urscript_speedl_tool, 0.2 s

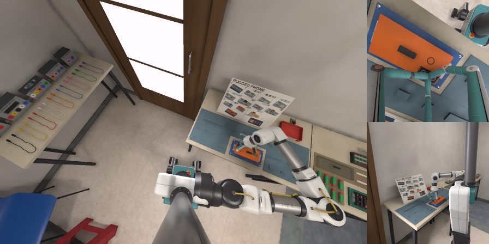R 425 937 166, 0 100 0, -92 0 40, 0, tips 0 -4 166, 6 4 167, -5 3 167. Base. Camera 950, 0 93 36, 100 0 0

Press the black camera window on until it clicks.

speedl(in_tool([0.001, 0.001, 0.017, 0.00, 0.00, 0.00]), a=5)
rq_move(255)
set_thumb([0.000, 0.032, -0.021])
set_index([-0.031, -0.016, -0.024])
set_middle([0.031, -0.021, -0.026])
set_base([0.000, 0.000, 0.00])
